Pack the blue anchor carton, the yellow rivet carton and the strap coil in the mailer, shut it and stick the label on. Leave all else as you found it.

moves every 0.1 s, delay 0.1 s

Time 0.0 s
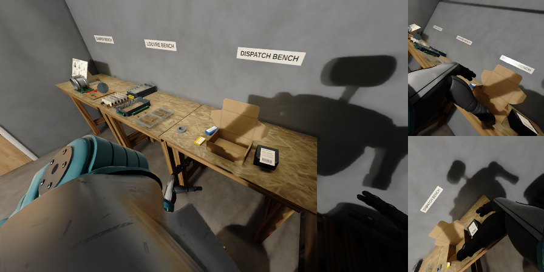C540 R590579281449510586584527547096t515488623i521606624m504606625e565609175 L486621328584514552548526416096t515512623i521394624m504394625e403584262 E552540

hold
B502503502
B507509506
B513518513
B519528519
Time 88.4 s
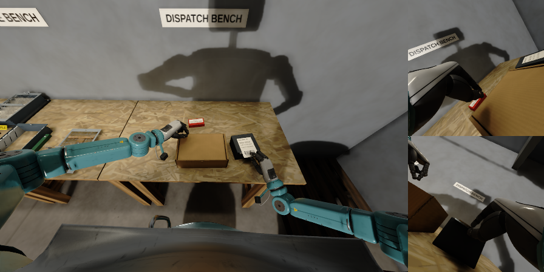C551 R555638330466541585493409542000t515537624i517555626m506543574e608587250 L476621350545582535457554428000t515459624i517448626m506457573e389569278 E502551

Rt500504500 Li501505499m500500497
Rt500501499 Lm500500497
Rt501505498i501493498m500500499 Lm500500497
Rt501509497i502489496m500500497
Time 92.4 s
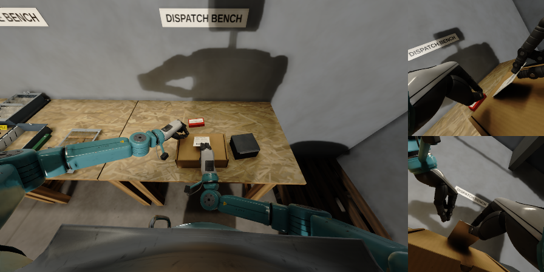C551 R495624331480539590515411542000t515540624i516552626m507545563e566604256 L476621350545582535457554428000t515462623i518451625m507456568e389569277 E502551

R500516498497500500500t500498500i500502500 Li500498500
R500508501490500500500t500497500i499503500 Li500498500
R501501503485500500500t500492500i499508500m500500502 Li500498500
R501499503483500500500t500490500i499508500m500497504 Li500498500
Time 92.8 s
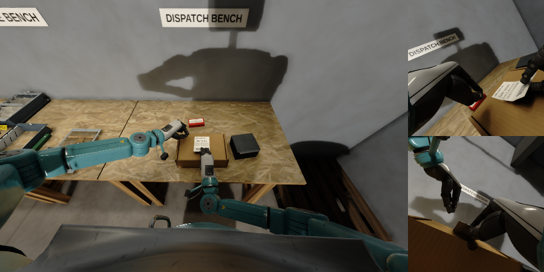C551 R495629331480550584515416553000t515536624i516556625m507545564e567604255 L476621350545582535457554428000t515462623i518451625m507456568e389569277 E502551

R500499503483500500500t500491500m500499507e508498502 Li500498500
R500499503483500499500t500493500m500500504 Li500498500
R500499503484500499500t501496501m500500502 Li500498500
R500499502484500500500m500500502 Lt500497499
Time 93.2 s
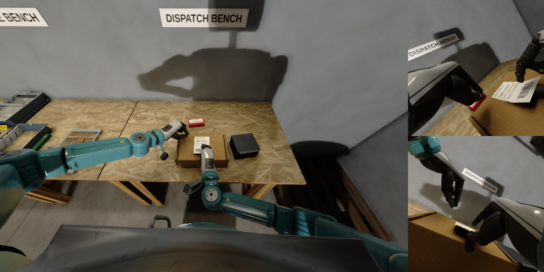C551 R495629332481569570515432572011t515527624i515562625m507543569e569603255 L476621350545582535457554428000t515462623i518451625m507456568e389569277 E502551

R500499502483500500500
R499499502483500500500t501500500m500500502
R499500501483500500500t500501500m500500502
R499501501483500500500t500501500m500500502e498495511
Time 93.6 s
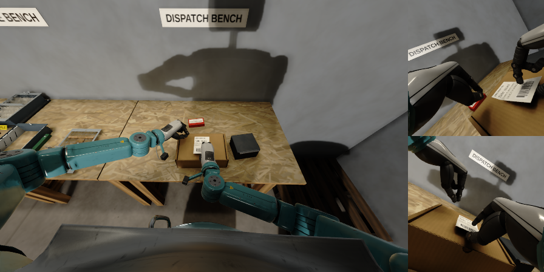C551 R495630332481582553515449585011t515527624i515562625m507543571e569603258 L476621350545582535457554428000t515462623i518451625m507456568e389569277 E502551

R499501501483500500500t500501500m500500502
R500500501483500500500t500502500
R501500498486500500500t500503500m499501501
R501499494492500500500t500503500
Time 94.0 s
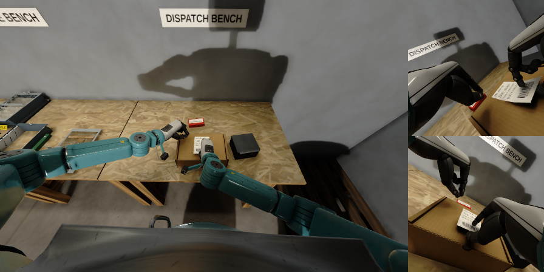C551 R495630331481593531514471595008t515529624i515562625m507543574e567601262 L476621350545582535457554428000t515462623i518451625m507456568e389569277 E502551

R502499488
R504497482
R505496482
R503498490
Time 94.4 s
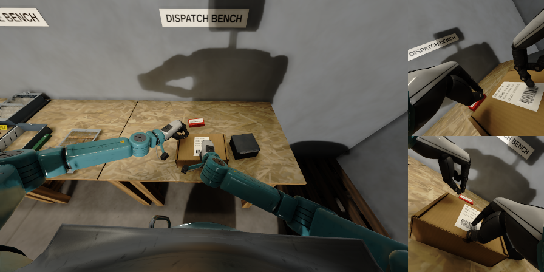C551 R497629325481594527514475596007t515531624i515562625m506544574e569602259 L476621350545582535457554428000t515462623i518451625m507456568e389569277 E502551

hold
R500500500
Re502498503
hold
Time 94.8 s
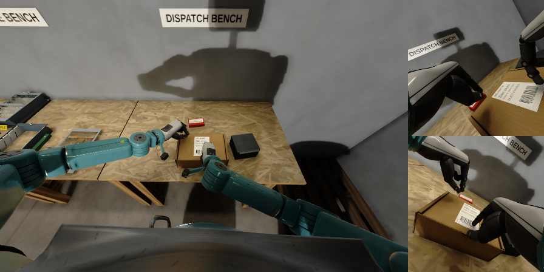C551 R497629324481594527514475596007t515531624i515562625m506544574e570602259 L476621350545582535457554428000t515462623i518451625m507456568e389569277 E502551

Li500498500
R502501498501499500500t500504500i500496500 L503501501t500496499
R507501493504496501500i501495500 L511504501
R513501486508493502500t500504500i501495500 L521506501
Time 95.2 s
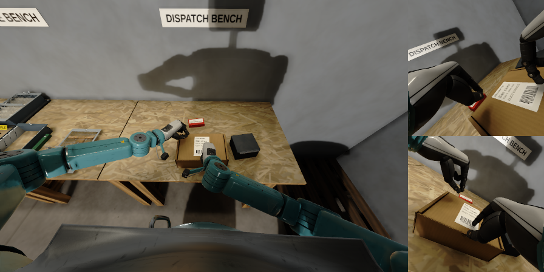C551 R497629323480594528513474596004t515533624i516560626m506544574e573602258 L477622350545582535457554428000t515462623i518451625m507456568e391570278 E502551

R517500481510490502500t500504500i501495500 L530509501
R518502480511489502500t500504500i500495500 L534511502e526509515
R516505484511489502500t500504500i500495500 L534511502
R512510491511489502500t499504500i500496500 L530509503
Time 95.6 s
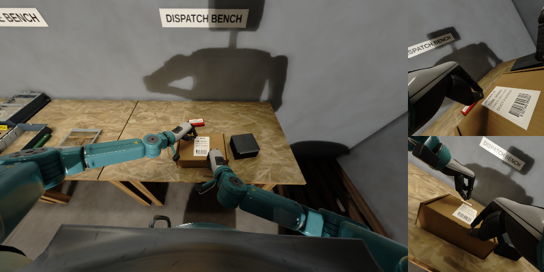C551 R504630316473588539501460592000t516538624i516554626m506544574e588600250 L490626351546582535457554428000t515462623i518451625m507456568e400574284 E502551

R509515498511489503500t499504500 L522508502
R508519501511489503500t500502499i501496499 L514508501
R507519503510490502500t501508497i502490497m500500499e512496494 L507509500
R505516505508492501500t501504498i501494498m501500497 L503510500
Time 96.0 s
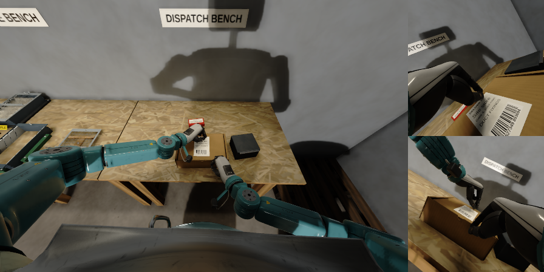C551 R508637316462579548487444582000t515540624i517551626m506544574e596597245 L499630352545582535457554428000t515462623i518451625m507456568e407578285 E502551

R502511509504495501500t500504499 L501511499
R501506510m500500497 L500510495
R500502506t500504499m500500497 L499508487t501493497i501503498
Ri501496499m500500497 L500507479t500499499i500501499m500500497
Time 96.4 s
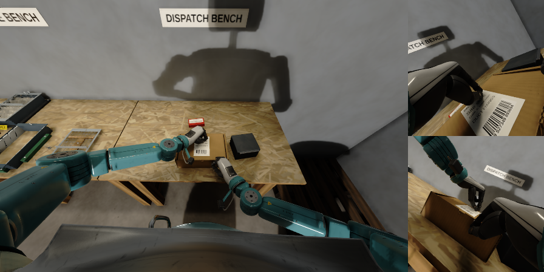C551 R509640319459577549484441579000t515540624i517551625m506544570e596597246 L499632351546582535458555428000t514458622i518449626m507456568e407580283 E502551

R500500501 L500505472t500502500i500499499m500499498
L499505470t500503501i500499500m500500499e490502491
L499505470t501498499i501504498m500500502
Rt500503499 L499505472t502491496i503511494m500500501
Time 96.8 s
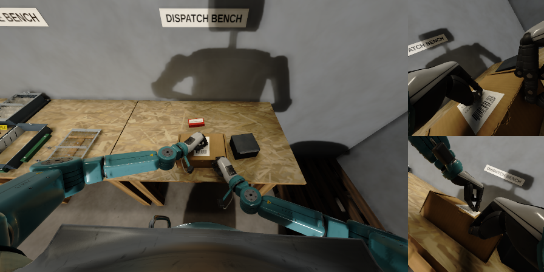C551 R509640319459577549484441579000t515540624i517551626m506544568e595597246 L499633340546582536458555428000t514458621i519449626m507456566e403582279 E502551

L499504477t502488494i503513492m500499498
Ri500497499 L499501484t501494497i500508495m500500497
L498495492t501505502i495494502m500500497
L496491498t500518505i494484506m500501503
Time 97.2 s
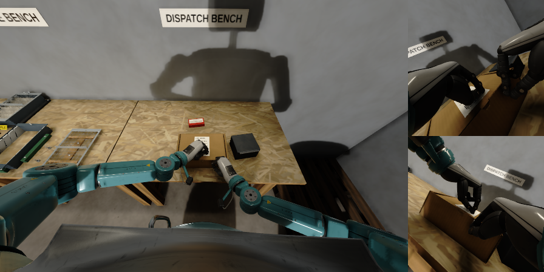C551 R509640319459577549484441579000t515539624i517551625m506544568e595597246 L499633332545582535457554428000t513452618i523455622m507456565e401583276 E502551

L496489503t501516504i496489504m500501510
L495491510
L493495523t501505501i499500500
Ri501498499 L491498533t501503501i499502500e503490511
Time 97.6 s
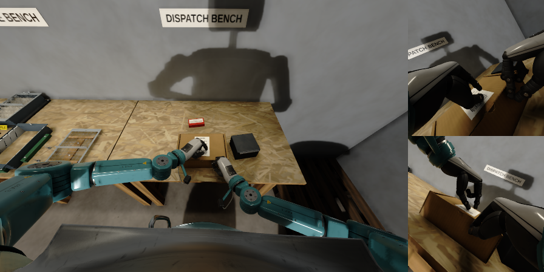C551 R509640319459577549484441579000t515539624i517550625m506544568e595597246 L497630335545582535457554428003t513468622i519443627m507457574e399580278 E502551

R500500500 L490499538t501501501i499503500e505491513
Rt500503499i500499500m500500501 L490500535t501502500i500503498
Rt500502499i500501500m500500502 L492502525t501492498i501511495m500500498
Rm500500503 L495505514t502485495i503517492m500500497
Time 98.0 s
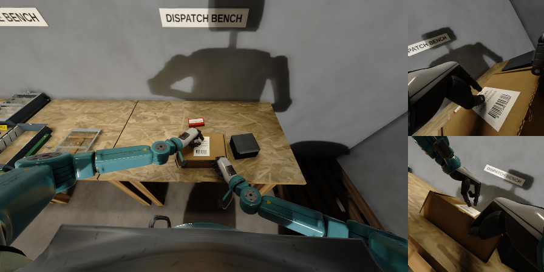C551 R509640319459577549484441579000t515538624i517550625m506544569e596597246 L492629350546582535457554428001t515469623i518449624m507457574e401577282 E502551

Rt500504498i500500499 L495510506t502483495i502516493m500500497
L496512499t501489497i499509496m500500497
L497508491t501499500i496500500m500500497
Rm500500499 L498506483t501507502i497496502m500500497
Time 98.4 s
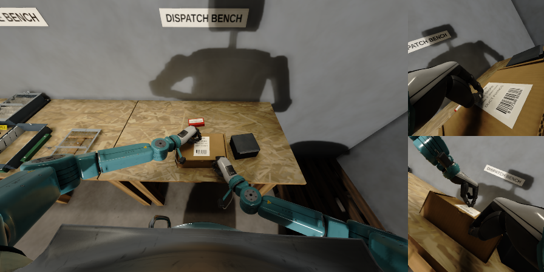C551 R509640319459577549484441579000t515538624i517549625m506544571e596597246 L491632351546582535457555428000t514459621i522453623m507457570e402580280 E502551

Rm500500498 L499505476i496496501m500500497
L499505471t501508502i499500500
L500505469t501500500i501509496m500499498e490501489
Ri501500500m500500499 L500504471t502494497i503517492m500499498
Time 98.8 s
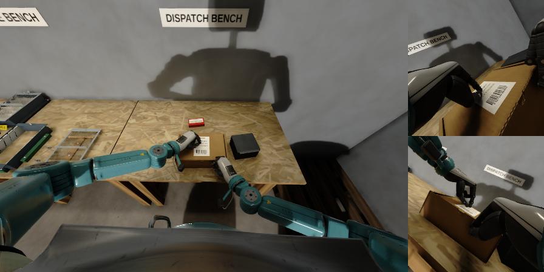C551 R509640319459577549484441579000t514538624i517549625m506544569e596597246 L490633342546582535457555428000t514459620i518449625m507457567e398581275 E502551

L500504475t502494498m500499498
Ri500501500 L500502480t502500500i503508497m500500497
L499499487t502508503i502500501m500500497
L497494493t501510503i501497501m500499498
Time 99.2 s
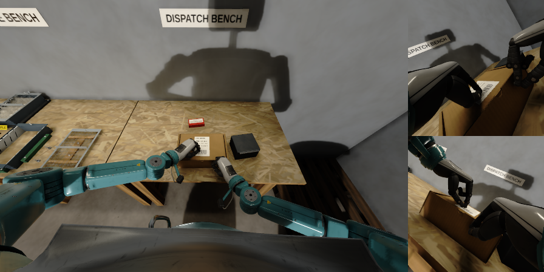C551 R509640319459577549484441579000t515538624i518549625m506544568e595597246 L490633332545582535457555428000t514460620i519451625m507456563e395581272 E502551

Ri500501500 L493487497m500500501
Rt500504499 L489482499t500505502i499496501m500501512
L485481500i499498501
L485485500t501500502
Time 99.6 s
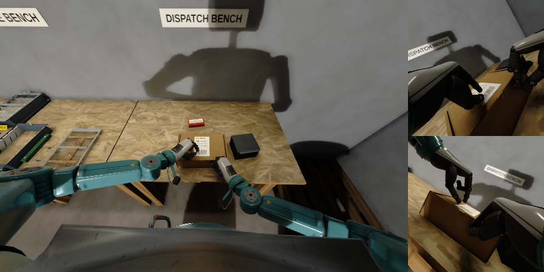C551 R509640319459577549484441579000t514538624i518549625m506544568e595597246 L486627331545582535457554428002t514468623i518447626m507457572e390576272 E502551

L491492500t501498501i500501500
Lt501497501i500501500
Rt500503499 Lt500496500i499501500
Rt500503498 Lt500496500i499501500
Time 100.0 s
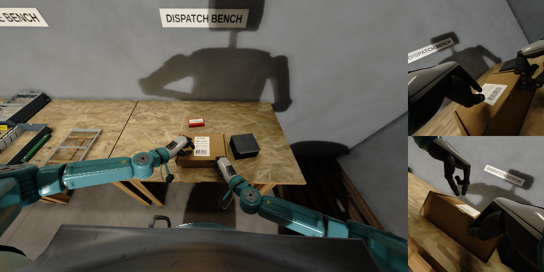C551 R509640319459577549484441579000t514538624i518549625m506544568e595597246 L483625331545582535457554428000t515466624i517447626m507456575e388574271 E502551

R501499497t500502498i500503500 L497498499t500501500i498492500
R505497490t500494500i499512502m500500502 L488494496t500508500i498486500
R509494485t500483501i498524503m500500504 L478489492t501514500i499482499e481484490
R510490485t500479501i498528502m500500505 L469484489t500514500i499484499
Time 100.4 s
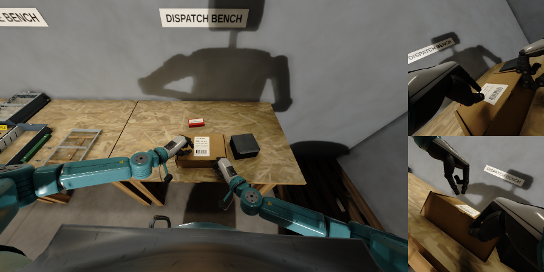C551 R511639315459577549484441579004t514532624i517557627m506544570e598596243 L479622329545582535457554428010t515471624i515436626m507456575e383571269 E502551

R512484488t500485500i498523500m500500504 L464482487i500490500
R516476491 L462482486
R520470492t500499500i499502498 L466483488
R522467491i500498498e528476497 L474486491
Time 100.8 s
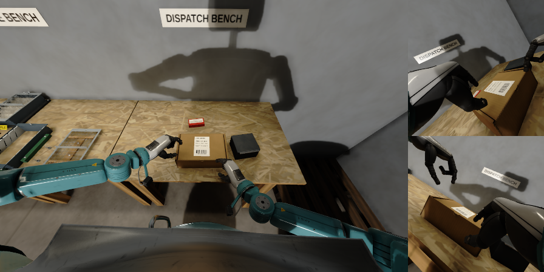C551 R516631311459577549484441579029t514517624i515579627m506544574e607591241 L465615324545582535457554428024t515480624i515426626m507456575e372561258 E502551

R522468491i500497499e526475498 L483491494
R517475494t501501500 L492496497
R511483497i500499500
R505492498
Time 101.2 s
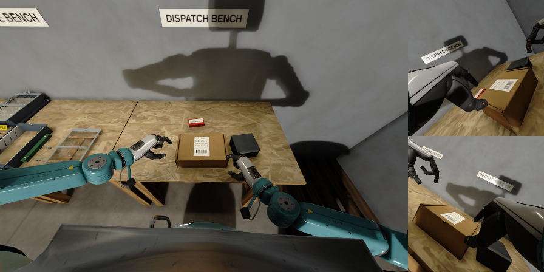C551 R524619308459577549484442580027t515518624i515576626m506544574e616582240 L459612322545582535457554428025t515481624i515426626m507456575e369557254 E502551

R501498499501500500500t500501500
hold
hold
Rt500501500
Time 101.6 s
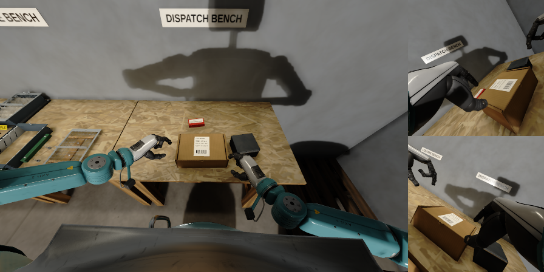C551 R525617308459577549484441579026t515519624i515575626m506544574e616582239 L459612322545582535457554428025t515481624i515426626m507456575e370557254 E502551

hold
Ri500499500
hold
hold
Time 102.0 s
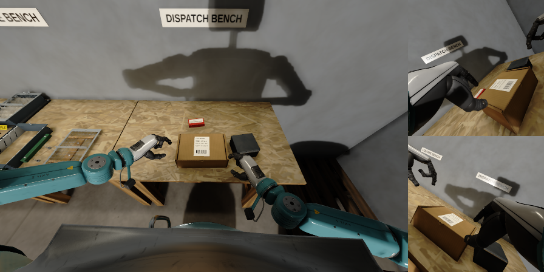C551 R525617308459577549484441579025t515519624i515575626m506544574e616582239 L459612322545582535457554428025t515481624i515426626m507456575e370557254 E502551

hold
hold
